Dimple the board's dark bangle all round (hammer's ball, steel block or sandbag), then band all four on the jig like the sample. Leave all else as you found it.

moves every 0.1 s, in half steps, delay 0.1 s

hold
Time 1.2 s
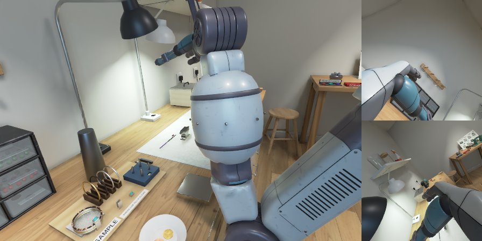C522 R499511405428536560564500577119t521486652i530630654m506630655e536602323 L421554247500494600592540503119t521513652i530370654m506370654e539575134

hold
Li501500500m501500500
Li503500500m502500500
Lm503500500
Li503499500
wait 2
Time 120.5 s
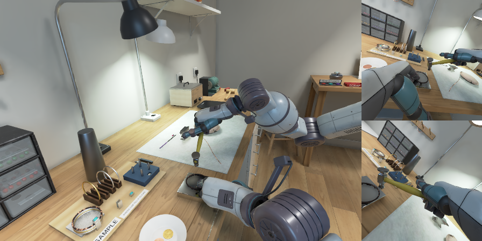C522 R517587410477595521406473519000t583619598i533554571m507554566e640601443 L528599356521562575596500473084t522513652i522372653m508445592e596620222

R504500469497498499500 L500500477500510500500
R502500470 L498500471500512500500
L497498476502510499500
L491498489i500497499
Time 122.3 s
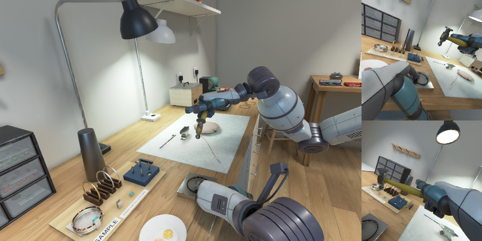C522 R516574403456590499412458523000t583618598i533554571m507554566e644607439 L526599352527562574594500465085t522513652i522370653m508445592e594616217

R510580515530500491500e525506510 L501500502
R512460493497508483500 Li499500500
R515414486486514471500
R510418486488510477500
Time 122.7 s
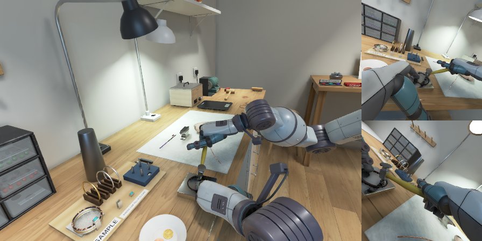C522 R519597408467591523408463513000t582620596i533554571m507554566e651610442 L526599353527562574594500465085t522513652i522370652m508445592e594616217

R506460491
hold
hold
hold
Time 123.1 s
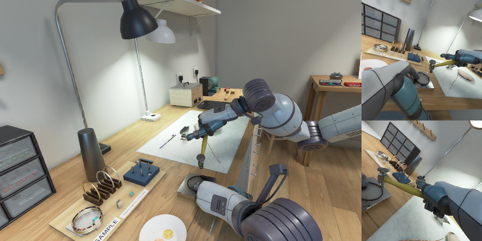C522 R520587406477595519405473519000t583619598i533554571m507554566e641605440 L525599353527562574594500465085t522513652i522370652m508445592e594616217

hold
hold
hold
hold
Li500501500
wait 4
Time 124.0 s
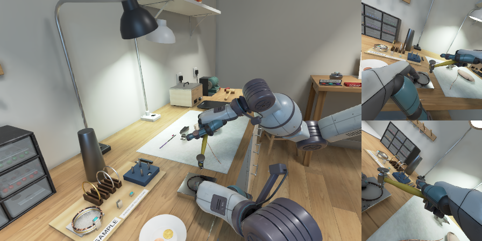C522 R520587406477595520405473519000t583619598i533554571m507554566e641604440 L525599353527562574594500465085t522513652i522371652m508445592e594616217

Li501502500
R500474496490500506500 L498500501500502500500i501504501
R498400482458502527500e492508484 L493496500500508500500i500505501
R497352473437504539500e486516471 L488492500500512500500i500506502
R500386481451502531500 L488496500500510500500
R504500500494500509500 L491502501500508500500i500497500
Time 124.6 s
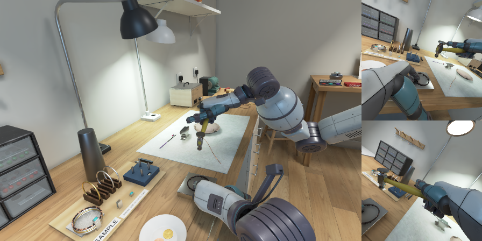C522 R519570402463593499410465527000t583618598i533554571m507554566e639606437 L524598353531562573592500461082t522513652i522376654m508445592e592614217

R510660527551500487500 L494508502i499493499
R517746542583500478500e602538535
R519690530563498484500
R513552509524500492500
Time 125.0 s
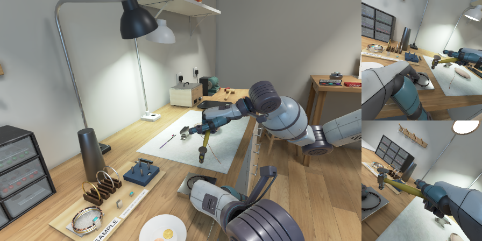C522 R521591407466592519409463519000t583618598i533554571m507554566e650611439 L523599353533562571591500458085t522514652i522371653m508445592e590614217

R510448486493506485500 Li500498499
R508410479487510480500
R505424482490508485500
hold
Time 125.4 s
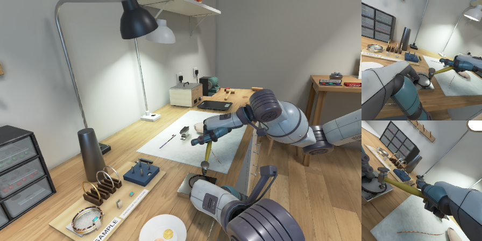C522 R524590406474594523407469520000t583619597i533554571m507554566e646609439 L523599353533562571591500458083t522513652i522374654m508445592e590614217

R502496499 Li499494498
hold
Li500496498
Li500499500
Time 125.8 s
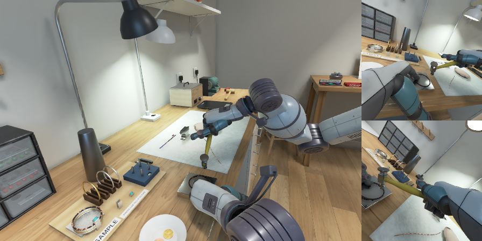C522 R525586405478595523406473522000t583619598i533554571m507554566e641607438 L523599353533562571591500458085t522513652i522371653m508445592e590614217

R500498500500500500500
hold
hold
Li500501500
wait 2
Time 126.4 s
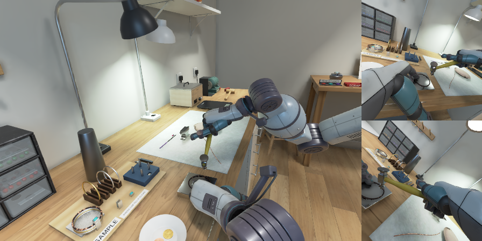C522 R524586405478595523406473522000t583619598i533554571m507554566e641607438 L523599353533562571591500458085t522513652i522370653m508445592e590614217

hold
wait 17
R491422486460496518500e488502489 L491496501498512501500
R484356475428494531500e474506469 L484494501498522501500
R488368481437496528500 L481496500500526500500
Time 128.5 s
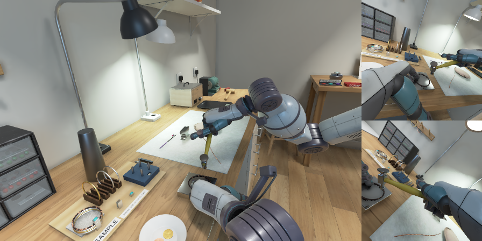C522 R524582404475595516407472523000t583618598i533554571m507554566e641607437 L523599353535562570590500456085t522513652i522371652m508445592e589613218

R498468494479498511500 L486502500501520497500
R514628515540500492500 L490506499e483490503
R531740530582500479500e609542538 L496502500500504500500
R530708526568500481500e592534530
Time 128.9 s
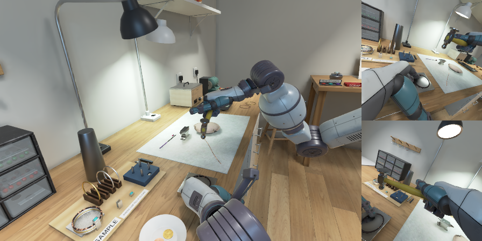C522 R522574402465594500409467526000t583618598i533554571m507554566e641609435 L520599353544562565583500444085t522513652i522371652m508445592e583609219

R517578508
R505458485498502494500
R502414473491506489500
R500416477492504491500
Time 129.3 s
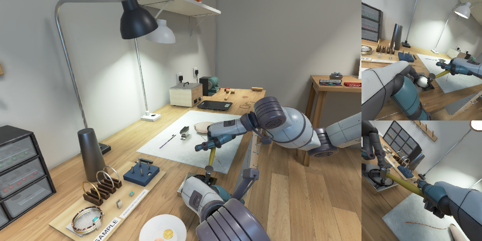C522 R527598406472593525407467518000t581621595i533554572m507554567e651613438 L520599353544562565582500443085t522513652i522371653m508445592e583609219

R501458487
hold
L501500502
hold
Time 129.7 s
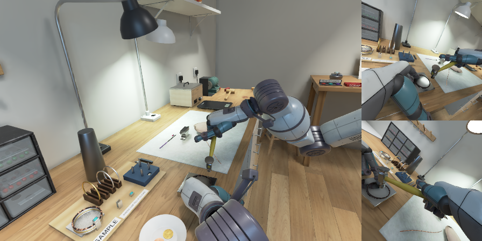C522 R527586402478595522406473521000t583619597i533554571m507554566e642609436 L520599353545562565582500443085t522513652i522371653m508445592e583609219

R500498500500500500500
R500498500
hold
hold
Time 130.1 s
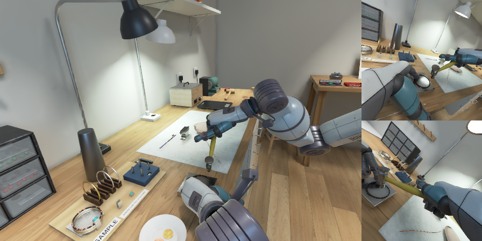C522 R527586402478595523406473521000t583619598i533554571m507554566e642609436 L520599353545562565582500443085t522513652i522371653m508445592e583609219

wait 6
R483420496460498516500e482498486 L494496502500510500500
R470354493429498530500e461496468 L488494503500520500500
R475366497439498527500e464496469 L486496504500522500500
R493470500479498508500e497508488 L490504504500518500500
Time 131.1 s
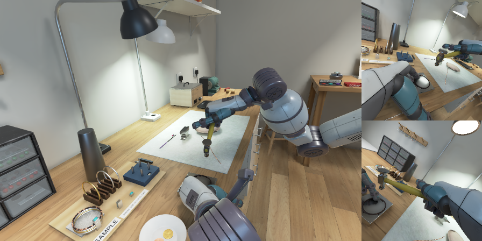C522 R524572401469595501409469526000t583618598i533554571m507554566e638608434 L519598353548562562579500438085t522513652i522371653m508445592e581608221

R518626510540500489500e565530521 L495506503
R537738517582500479500e613546537
R536708515569498482500e596538529 L500502500
R517578504
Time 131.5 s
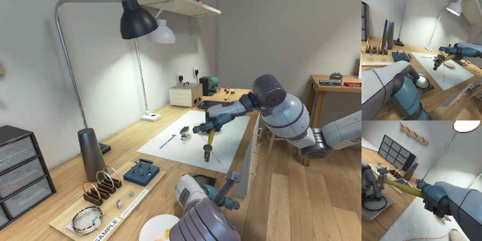C522 R526589403472595516407469521000t583618598i533554571m507554566e647613435 L518599353553562558574500432085t522513652i522371652m508445592e578607224

R500460486498502494500
R494414471491506489500
R494418475493504493500
R499458487
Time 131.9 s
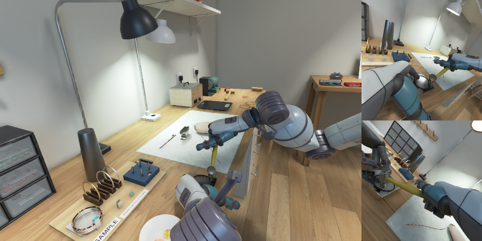C522 R528592401477594523406472520000t583619597i533554571m507554566e646613434 L518599353553562558574500432085t522513652i522371653m508445592e578608224

R502492499
hold
hold
hold
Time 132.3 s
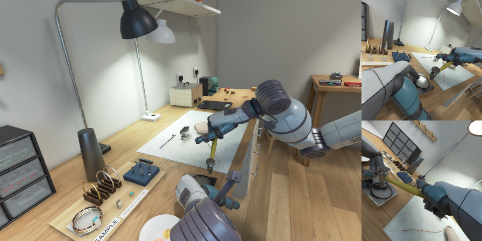C522 R528586400478595523406473520000t583619597i533554571m507554566e641610433 L518599353553562558574500432085t522513652i522371652m508445592e578608224

hold
hold
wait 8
R482424497454498505500e464488480 L494496502500514500500
R465360496415496508500 L489492505500526500500
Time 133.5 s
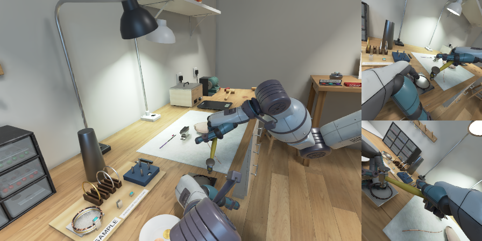C522 R528586400478595523406473520000t583619597i533554571m507554566e641610433 L518599353553562558574500432085t522513652i522371652m508445592e578608224

R469370500427494508500 L485494507500528500500
R491472501474496500500 L490504506500522500500
R519624504537500488500 L495506503500512500500
R540738510579500479500
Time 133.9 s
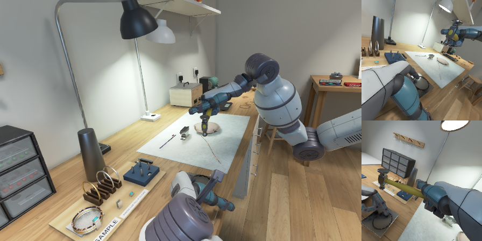C522 R523568398475596485406480527000t583618598i533554571m507554566e632608428 L516599354562562549562500421085t522513652i522371652m508445592e572606230

R538712507570498480500e594540533
R520590502532500491500
R500466486503504501500
R494418471496508500500
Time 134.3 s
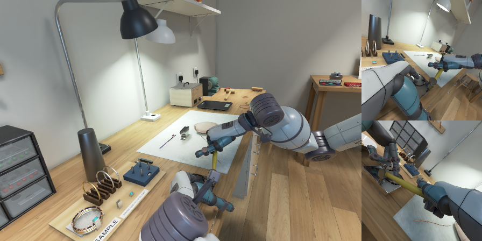C522 R529600400484597521404480520000t582621595i533554571m507554567e647614433 L516599354563562547560500420085t522513652i522371652m508445592e572605231

R492414472496506500500
Rm500503499
R502490499
L501500502
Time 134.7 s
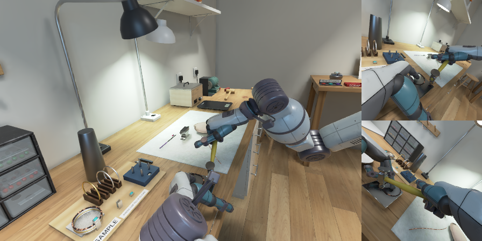C522 R528588396485597518405481524000t583619598i533554571m507554566e638611429 L516599354563562547560500420085t522513652i522371652m508445592e572605231

hold
hold
hold
hold
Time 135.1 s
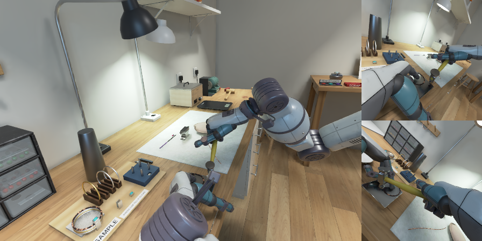C522 R528588396485597519405481524000t583619598i533554571m507554566e637611429 L516599354563562547560500420085t522513652i522371652m508445592e572605231

hold
R500500500
hold
R500500500498502501500
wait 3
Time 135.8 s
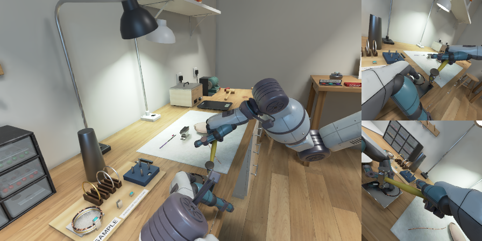C522 R528588396485597519405481525000t583619598i533554571m507554566e637611429 L516599354563562547560500420085t522513652i522371652m508445592e572605231

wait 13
R499498498499500503500 L502500499500502500500
R494494490503500508500 L504500488500506500500
R487492480509502514500 L509500477500510500500
R488492481 L511500469500512500500
R496496490503502505500 L514500470500512500500
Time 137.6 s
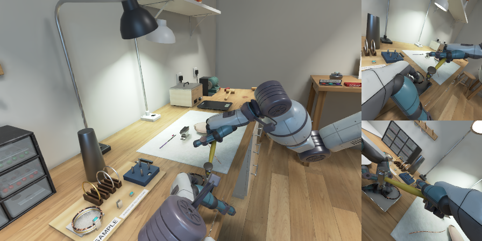C522 R527587395481596522406476524000t583619598i533554571m507554566e637611429 L517599352564562545557500418085t522513652i522371652m508445592e572605230

L512498471500514500500
R501500502498500501500 L512498474500514500500
L504500481499512498500
L497500492499508498500
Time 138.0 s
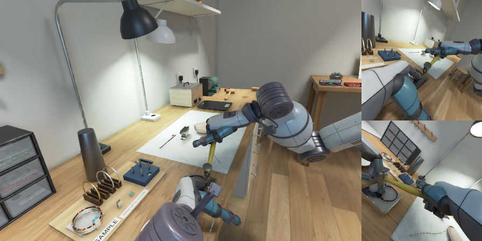C522 R526586394479595523407473525000t583619598i533554571m507554566e637611428 L520599345568562539550501413085t522513652i522371652m508445592e572604228

L487500506
L480498517
L476498522
L475496525
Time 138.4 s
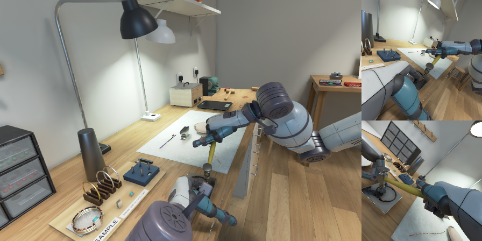C522 R526586394479595523407473525000t583619598i533554571m507554566e637611428 L517599346570562537547500412085t522513652i522371652m508445592e570603230

L478502521
L481504519
hold
L496500505
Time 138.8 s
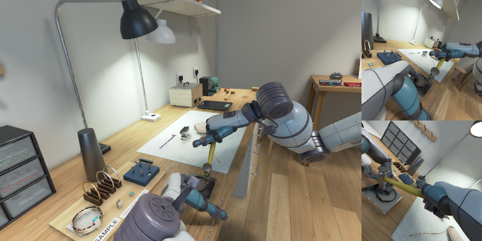C522 R526586394479595523407473525000t583619598i533554571m507554566e637611428 L513599350570562537547500412085t522513652i522371652m508445592e567602236

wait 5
R500500500
hold
hold
R500500500
hold
hold
hold
hold
R481418512460502516500e480492491 L499496506
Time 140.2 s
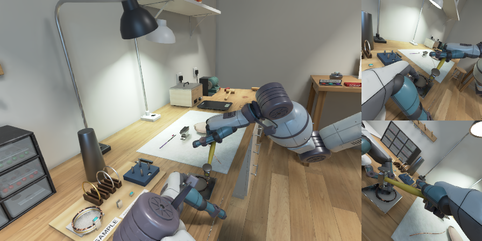C522 R526587394479595523407473525000t583619598i533554571m507554566e637611428 L513599350570562537547500412085t522513652i522371652m508445592e566602237

R466350521428502529500 L496494509
R472362523439502527500 L496496509
R492466510479500508500 L497504507
R514616500536500489500 L498506504
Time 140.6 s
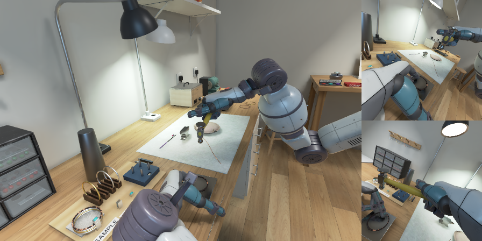C522 R521567395467594493411471534000t583618598i533554571m507554566e631609425 L512598352570562537547500412085t522513652i522371652m508445592e565602238

R533734496577500475500e599546537
R535716495571498477500
R518600498
R500474488501504497500 L500500500
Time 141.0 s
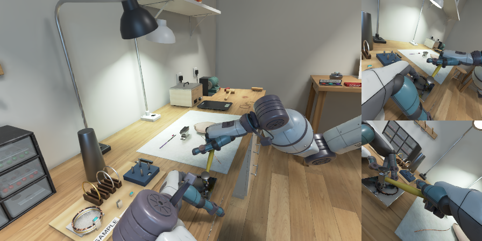C522 R526599397477594526407471524000t581621596i533554572m507554567e645616429 L512599352570562537547500412085t522513652i522371653m508445592e565602238

R491422475492510495500
R488412474495510496500
R495448484
R501486497
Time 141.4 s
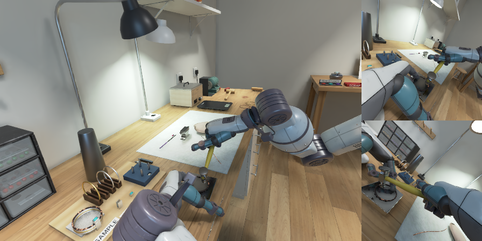C522 R525588393479595524408472529000t583619597i533554571m507554566e637613425 L512599352570562537547500412085t522513652i522371653m508445592e565602238

hold
L500500500
hold
hold
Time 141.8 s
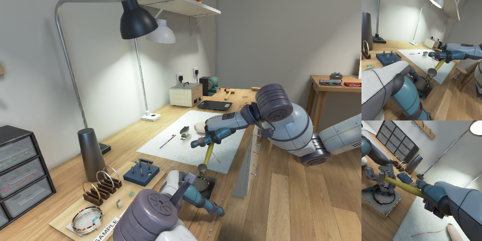C522 R525587393480595525408473530000t583619597i533554571m507554566e635612424 L512599353570562537547500412085t522513652i522371653m508445592e565602238

hold
R501498497 L499500498
hold
hold
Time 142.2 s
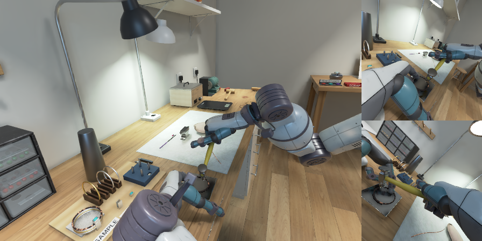C522 R525587392480595525408473530000t583619597i533554571m507554566e635612424 L512599352570562537547500412085t522513652i522371653m508445592e565602238

R500498500
hold
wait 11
R491416513461498517500e488490500 L498496501500512500500
R485348521430496532500e476482499 L495492503500524500500
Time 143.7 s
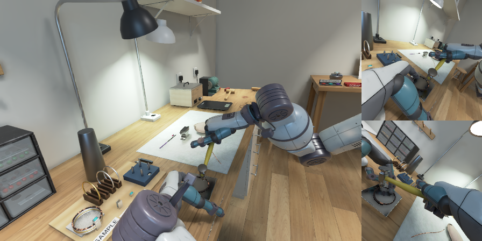C522 R525586392480595524408473530000t583619597i533554571m507554566e634612424 L512599352570562536546500411085t522513652i522371652m508445592e565602238

R489360524440498528500e475482497 L493494504500526500500
R500464507479498508500e499500498 L496504505498520501500
R511610491533500489500e546524516 L496506500500512500500
R524726482575500472500e583540530 L497504499
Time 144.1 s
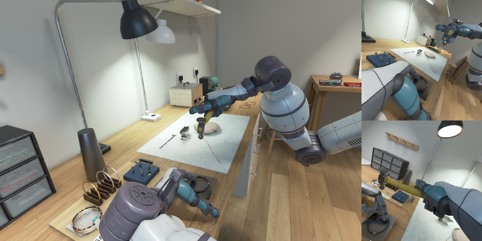C522 R523568394467594496412471536000t583619598i533554571m507554566e631610424 L511599352574562525532500405085t522513652i522371652m508445592e561599245

R528718487570500472500e575536526
R516606495
R499486491505502497500
R486428478495508496500
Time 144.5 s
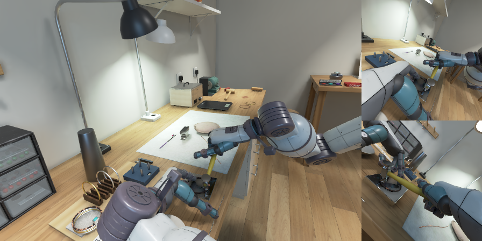C522 R528598393478594527408471527000t581622594i533554572m507554567e643615428 L511599352575562524531500405085t522513652i522371653m508445592e560598246

R482414478495508496500
R491442486
R501484497
hold
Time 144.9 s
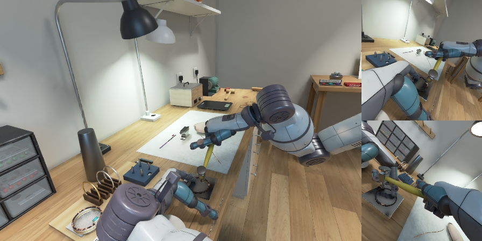C522 R525587390481595525409474532000t583619597i533554571m507554566e633611423 L510599352575562525531500405085t522513652i522371653m508445592e560599246

hold
hold
hold
hold
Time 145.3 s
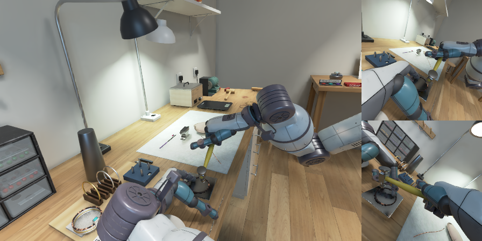C522 R526587390482595526409474532000t583619597i533554571m507554566e633611423 L511599352575562524531500405085t522513652i522371652m508445592e560599246

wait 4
R500498500498502501500
hold
hold
hold
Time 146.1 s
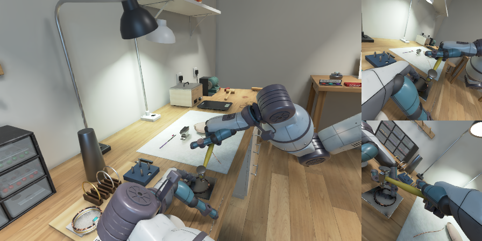C522 R525586390481595526409473532000t583619597i533554571m507554566e632611423 L511599352575562524531500405085t522513652i522371652m508445592e560599246

hold
R495416510463500521500e491486513 L497496499500512500500
R491346520434502537500e483476518 L494494502500524500500
R495358522442502532500e482476513 L493494504498526501500
R501462509479500511500 L496502505498520501500
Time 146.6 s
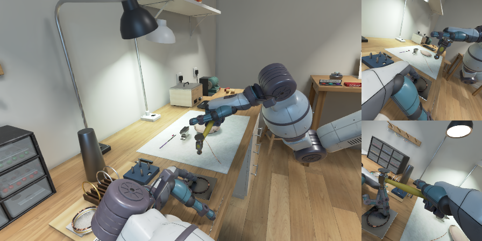C522 R524568391467594501414470541000t583619598i533554571m507554566e631609425 L510598352577562517521500402085t522513652i522371652m508445592e558597250

R505612490532500487500 L497506499500512500500
R514728477572500469500e564534523 L496506498
R518720479571500470500e557528519
R511608491e525510510
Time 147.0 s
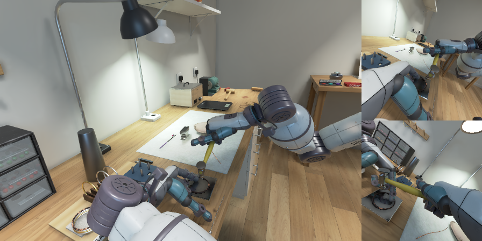C522 R526594390478594526410470533000t583619598i533554571m507554566e636611428 L510599352578562511514500401085t522513652i522371652m508445592e555594254

R499484491502504496500
R487426482493514493500 Li500497499
R484412482496514493500
R491444486498508497500 Li500499500
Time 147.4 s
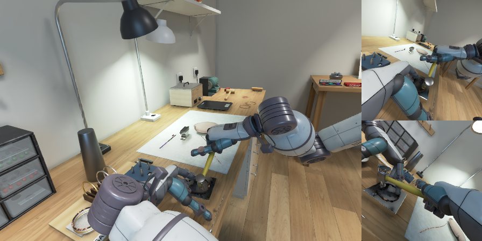C522 R525590388482594528412472538000t582619597i533554571m507554566e635611426 L510599352578562511514500401085t522513652i522371652m508445592e555594255

hold
R501494502
hold
hold
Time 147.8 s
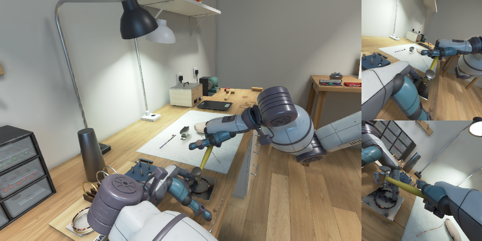C522 R525586387484595528412473539000t583619597i533554571m507554566e629608423 L510599352578562511514500401085t522513652i522370653m508445592e555594255

hold
hold
hold
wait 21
R502416515465502520500e497488514 L498496501500510500500
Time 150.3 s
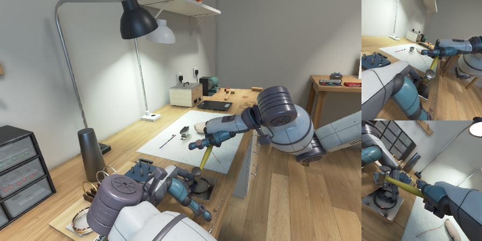C522 R525586387484595528412473539000t583619597i533554571m507554566e628608423 L509599352578562511514500401085t522513652i522370653m508445592e555594254

R505346527436502538500e494478525 L498494504500520500500
R506358529444502535500e494480520 L497494507500522500500
R506464510480500513500 L500502507498518501500
R499608487530500484500 L496506500
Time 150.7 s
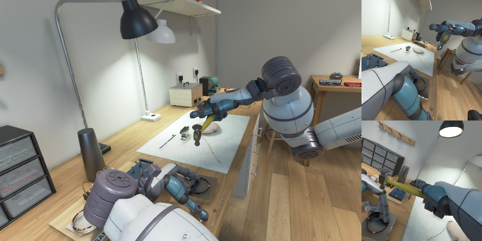C522 R525567389469595504417471547000t583619598i533554571m507554566e627605426 L509599352579562505506500400085t522513652i522370653m508445592e552591260

R499722472569500464500e542524514 L496506498500504500500
R504722476568500465500e536522513
R506616491536500482500 L501500502
R502494496504500495500e489504483
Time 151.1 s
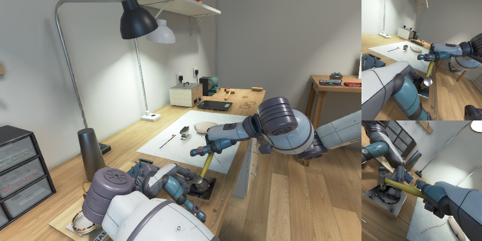C522 R526596388483593532413471539000t582620596i533554571m507554566e633609428 L508599352579562500500500400085t522513652i522372653m508445592e551590262

R492430495495502496500
R489414493495500496500
R492440495
hold
